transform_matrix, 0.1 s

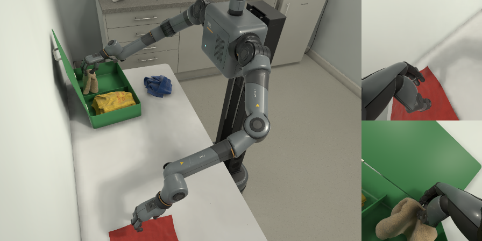R 675 -479 123, 44 3 -90, 90 6 44, 7, tips 16 39 121, 25 62 124, 6 62 124, -14 58 122. L 613 496 91, 0 0 -100, -100 5 0, 46, tips 17 -16 124, 26 -78 125, 6 -78 125, -15 -78 121. Base. Camera 724 977 1106, -30 -65 -70, -93 38 5
right matrix: -0.067 0.898 0.435 0.675 0.998 0.059 0.031 -0.479 0.002 0.436 -0.900 0.123; gripper: 0.007; thumb: 0.016 0.039 0.121; index: 0.025 0.062 0.124; middle: 0.006 0.062 0.124; ring: -0.014 0.058 0.122
left matrix: -0.050 -0.999 -0.003 0.613 -0.999 0.050 0.002 0.496 -0.002 0.003 -1.000 0.091; gripper: 0.046; thumb: 0.017 -0.016 0.124; index: 0.026 -0.078 0.125; middle: 0.006 -0.078 0.125; ring: -0.015 -0.078 0.121
base: 0.000 0.000 0.000

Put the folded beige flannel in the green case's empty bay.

right matrix: -0.067 0.902 0.427 0.657 0.998 0.059 0.031 -0.481 0.003 0.428 -0.904 0.117; gripper: 0.000; thumb: 0.019 0.049 0.118; index: 0.024 0.053 0.121; middle: 0.006 0.057 0.122; ring: -0.014 0.058 0.121
left index: 0.026 -0.077 0.125; middle: 0.006 -0.079 0.125; ring: -0.015 -0.079 0.121
